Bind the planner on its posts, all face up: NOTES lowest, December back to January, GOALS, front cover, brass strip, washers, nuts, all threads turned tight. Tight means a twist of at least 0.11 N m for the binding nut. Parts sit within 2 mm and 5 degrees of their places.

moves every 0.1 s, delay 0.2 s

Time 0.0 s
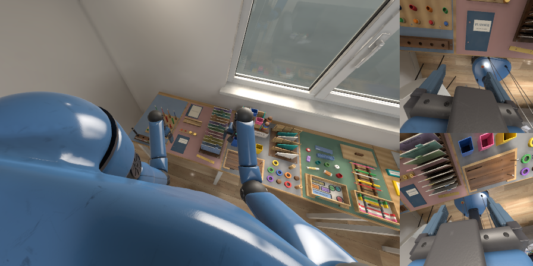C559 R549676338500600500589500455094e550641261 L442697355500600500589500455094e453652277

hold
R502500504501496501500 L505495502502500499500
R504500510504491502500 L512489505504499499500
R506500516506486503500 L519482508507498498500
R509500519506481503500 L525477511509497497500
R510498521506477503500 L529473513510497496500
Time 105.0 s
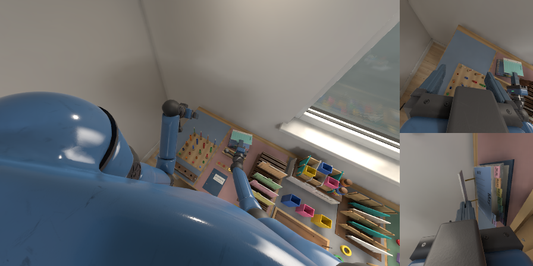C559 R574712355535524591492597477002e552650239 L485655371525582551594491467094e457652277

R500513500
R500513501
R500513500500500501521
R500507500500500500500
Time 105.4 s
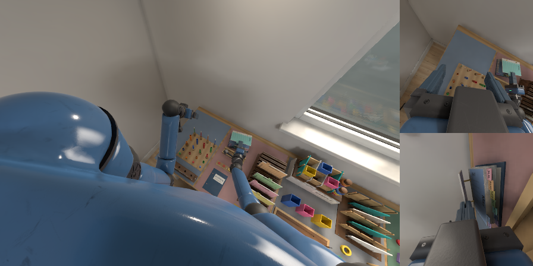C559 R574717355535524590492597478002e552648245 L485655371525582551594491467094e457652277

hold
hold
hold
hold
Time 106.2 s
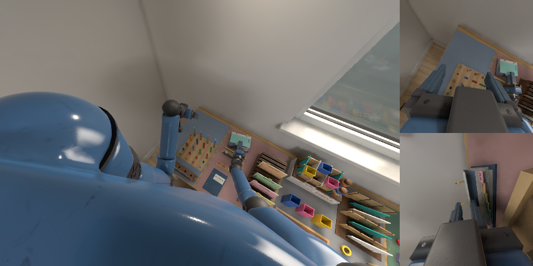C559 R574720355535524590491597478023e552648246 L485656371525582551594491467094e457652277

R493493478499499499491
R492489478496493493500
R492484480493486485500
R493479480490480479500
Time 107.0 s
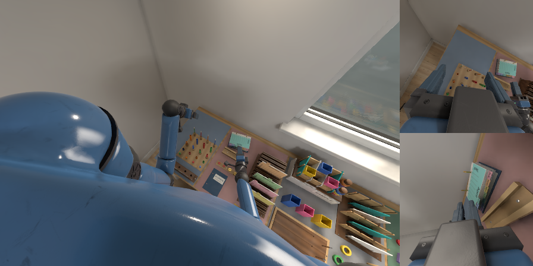C559 R568708339513533593535587464014e550653211 L485655371526582551594491467094e457652277

R504473472484470471500
R510476470484469471500
R514479468483469472500
R518482465482469473500
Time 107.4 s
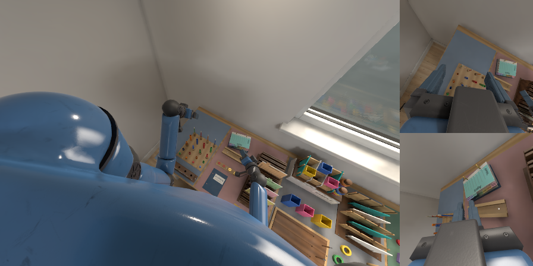C559 R570697327493555583582551473014e546652204 L485655371526582551594491467094e457652277

R521485464482468474500
R524488464482467476500
R526490464481466477500
R527493466481466479500
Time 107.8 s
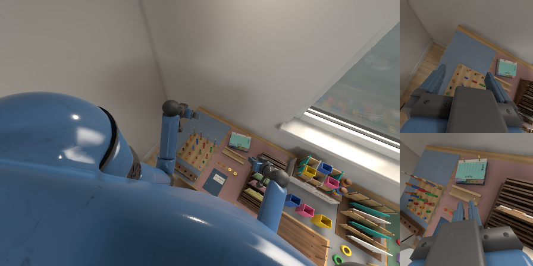C559 R578689310486580559599510509014e546652208 L485655371526582551594491467094e457652277

R528497468480467481500
R528500470480469483500
R526503473480471487500
R522506479483475490500
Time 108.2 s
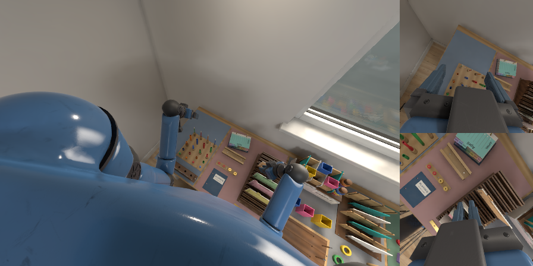C559 R589687294492596526582492556014e552653217 L485655371526582551594491467094e457652277

R517507485486481493500
R509507492492489496500
R503506498
R500504500
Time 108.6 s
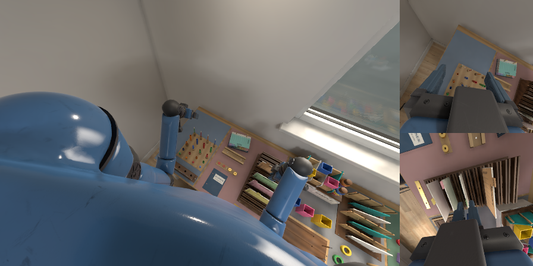C559 R598689285500600501558499581014e555653221 L485655371525582551594491467094e457652277

hold
hold
hold
R500507501
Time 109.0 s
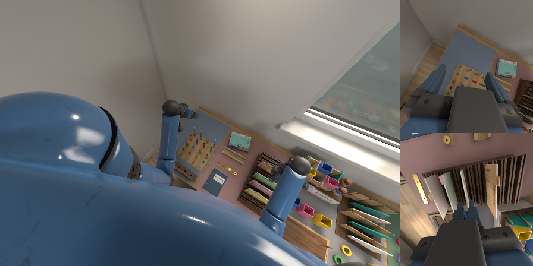C559 R598691285500600500557500582014e555653221 L485655371525582551594491467094e457652277

R500514501
R500518500
R500519499
R500516499
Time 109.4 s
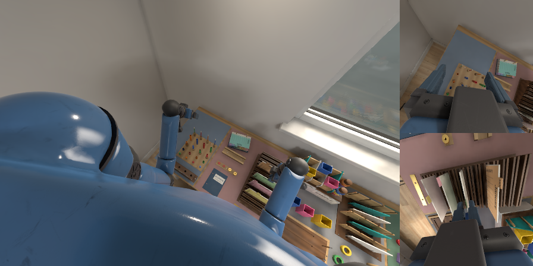C559 R598697285500600500557500582014e554653220 L485655371525582551594491467094e457652277

R500510500500500500486
hold
hold
hold
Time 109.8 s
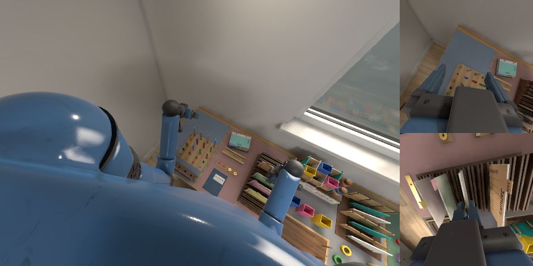C559 R598701285500600500557500582013e554653220 L485655371525582551594491467094e457652277

R500500500
hold
R500499500
R500494500
R499488500
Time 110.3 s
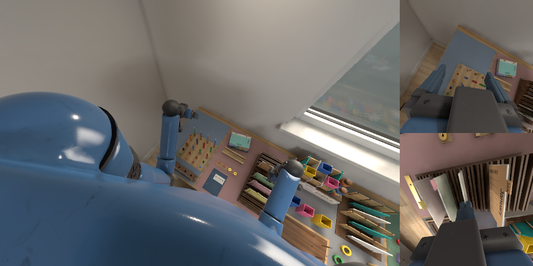C559 R598701285500600500557500582002e554653220 L485655371525582551594491467094e457652277

R499481500
R499477500500501500500
R495476506505509503500
R489477513510517507500
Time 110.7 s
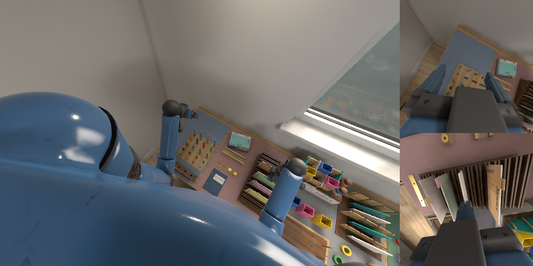C559 R598693285500600501558499582002e554653221 L485655371525582551594491467094e457652277

R484480518514524510500
R482483523517528512500
R480487529519531516500
R479491534520533519500
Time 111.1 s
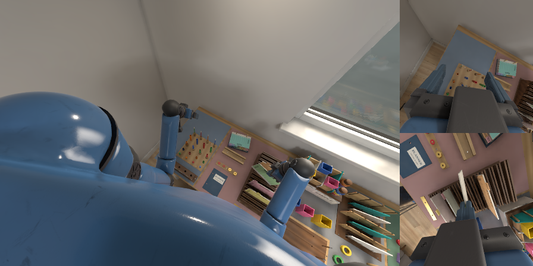C559 R592685293491597522582494557002e553653219 L485656371525582551594491467094e457652277

R480497538520533521500
R480503541520533523500
R481508544519533525500
R483513544519532526500
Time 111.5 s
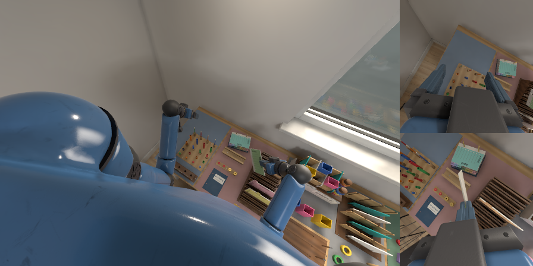C559 R583683310483581557599513511002e549653213 L485655371525582551594491467094e457652277

R484517544519531527500
R486520543519531528500
R489522541518531528500
R491524538517530529500
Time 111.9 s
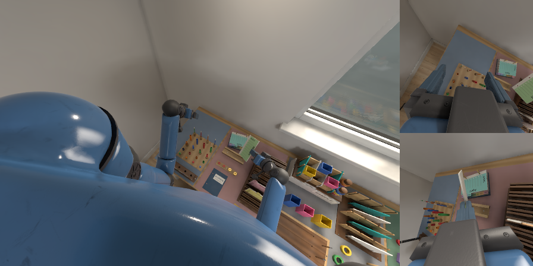C559 R577690330490554583581553475002e548653209 L485655371525582551594491467094e457652277

R493525535516529529500
R495525531515529529500
R497522526512526527500
R498521522510523524500
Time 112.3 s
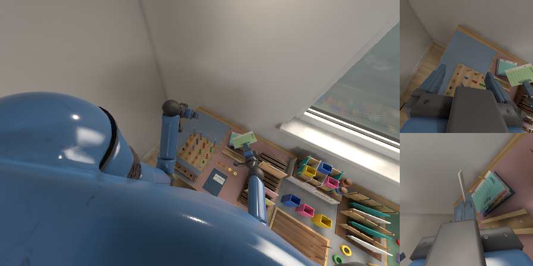C559 R574700345512531594536587467002e551653217 L485655371525582551594491467094e457652277

R499519518509520520500
R499517515508517518500
R500513510505511512500
R501509506
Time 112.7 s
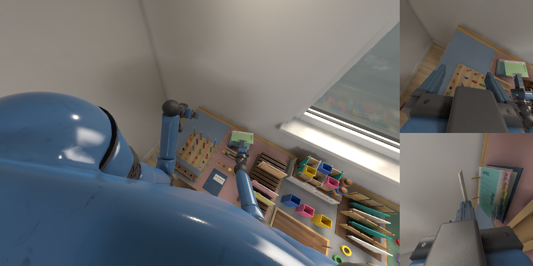C559 R574708354532524592496597476002e552651233 L485655371525582551594491467094e457652277

R501505502500501501500
R501501500
hold
hold
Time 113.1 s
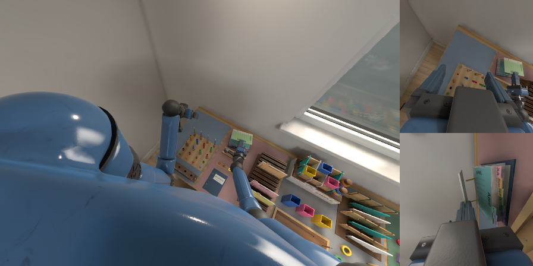C559 R574711355535524590491597478002e552650237 L485656371525582551594491467094e457652277

R499503500
R499506500
R499507501
R500507500
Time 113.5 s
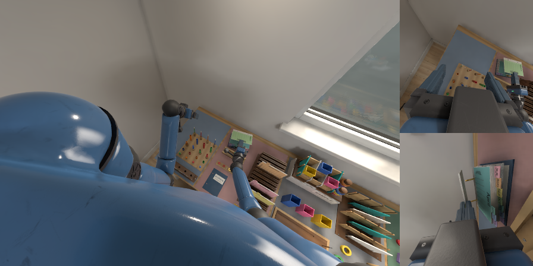C559 R574712355535524590491597478002e552650238 L485655371525582551594491467094e457652277

R500509499
R500511500
R501511501
R500511500499500500520
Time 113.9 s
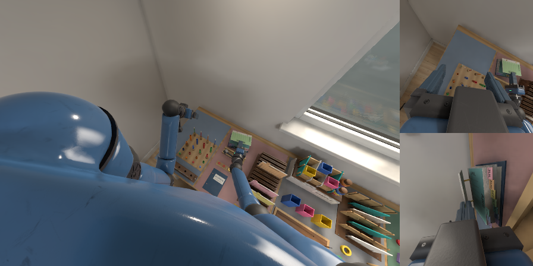C559 R574716356535524591491597478002e552649243 L485655371525582551594491467094e457652277

R500506500
R500502500
hold
hold
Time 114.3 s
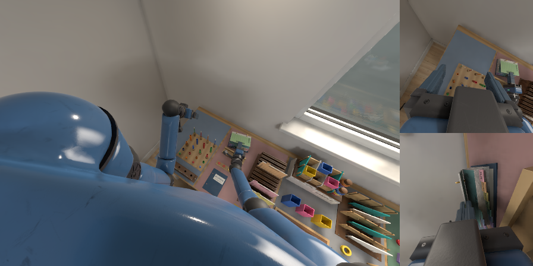C559 R574719355535524590491597477009e552648246 L485656371525582551594491467094e457652277

hold
R500500499
R498499495
R496497490
R494495484
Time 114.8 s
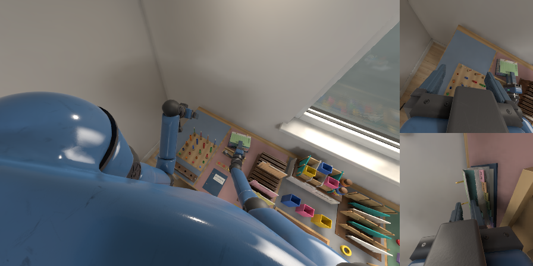C559 R574719355535525590491597477022e552648245 L485656371525582551594491467094e457652277

R492493478500499499492
R491489476497493493500
R490484476494486485500
R491480475491480478500
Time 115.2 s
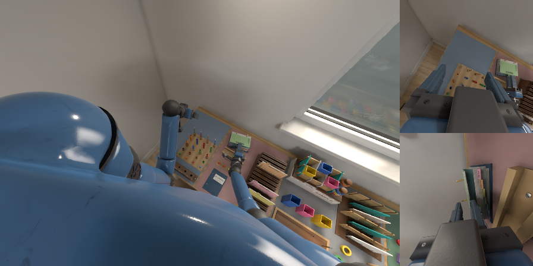C559 R571717348534525591494597476022e551652230 L485656371526582551594491467094e457652277

R492477474488476474500
R493475471487474471500
R494474469486473470500
R497475466485472469500
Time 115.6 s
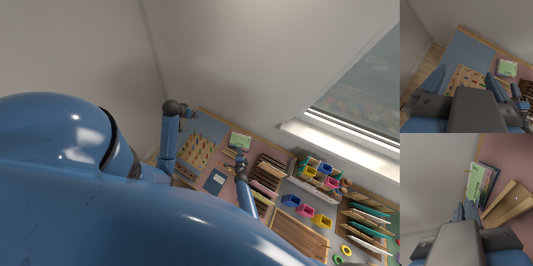C559 R567708336514532594535587465014e550653208 L485655371526582551594491467094e457652277

R501476462485471469500
R505479459484470470500
R508481456483470471500
R512484454482470472500
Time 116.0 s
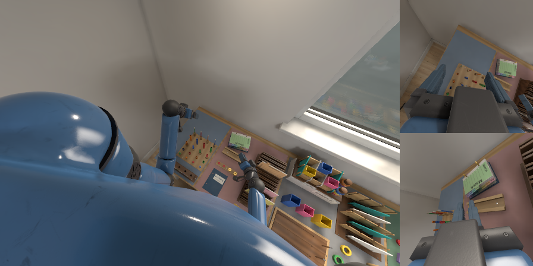C559 R566698320495553585582551474014e543650195 L485655371526582551594491467094e457652277

R514487452481470473500
R516490451481469474500
R517493452480468476500
R517496453479467478500
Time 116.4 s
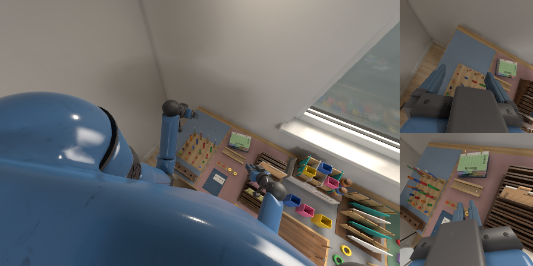C559 R571691299488578561599508509014e538649194 L485655371526582551594491467094e457652277

R518500454479467480500
R518505458478468484500
R516507463478471488500
R514510470481475491500
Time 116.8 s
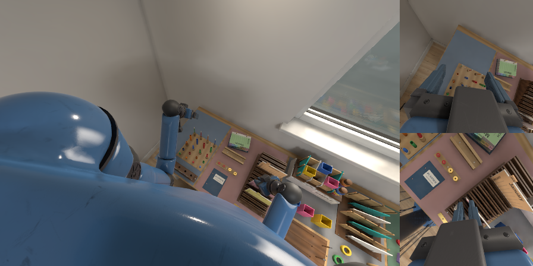C559 R578690277493596528582489556014e538650197 L485655371526582551594491467094e457652277

R512513478485481494500
R507511489491489497500
R502507497
hold
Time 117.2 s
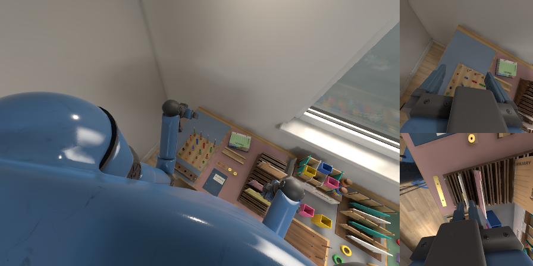C559 R584695265499600501558499581014e540651199 L485655371525582551594491467094e457652277

hold
hold
R500507501
R500514501
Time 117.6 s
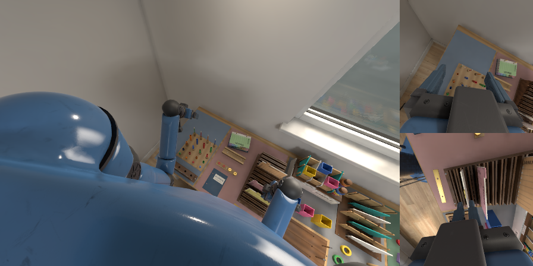C559 R584696265500600500557500582014e540651199 L485655371525582551594491467094e457652277

R500518500
R500520500500500499500
R500516500
R500510500500500500486
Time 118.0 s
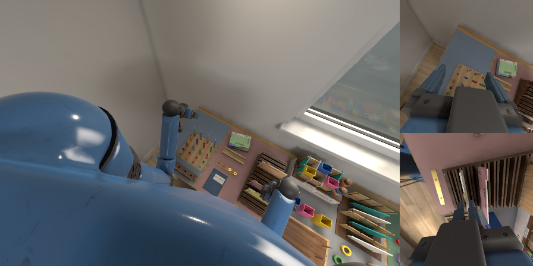C559 R584702265500600500557500582014e539651199 L485655371525582551594491467094e457652277

hold
hold
hold
R500500500
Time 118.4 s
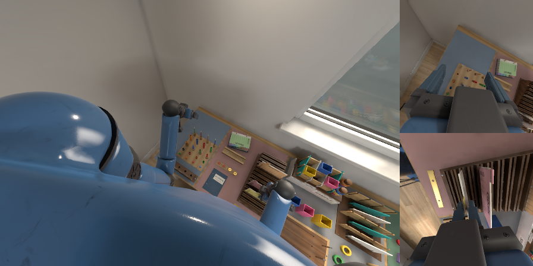C559 R584706265500600500557500582011e539651199 L485655371525582551594491467094e457652277

hold
R500499499
R500494499
R499488500
R499481500
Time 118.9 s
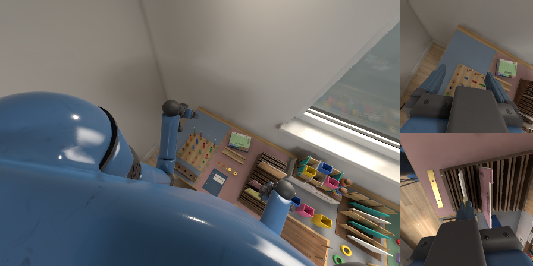C559 R584706265500600500557500582002e539650198 L485655371525582551594491467094e457652277

R498477500500502501500
R492477505503509505500
R484480513507516510500
R478483520510523514500
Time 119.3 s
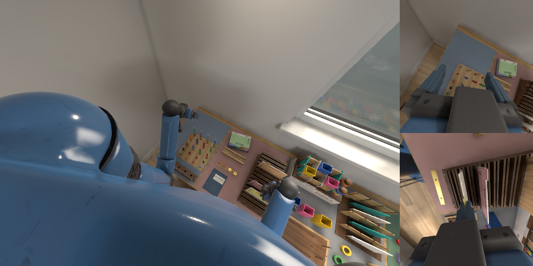C559 R583697265499600501560500580002e540651199 L485655371525582551594491467094e457652277

R476486526511528518500
R476490533513532520500
R479494540514534521500
R483499547515535522500
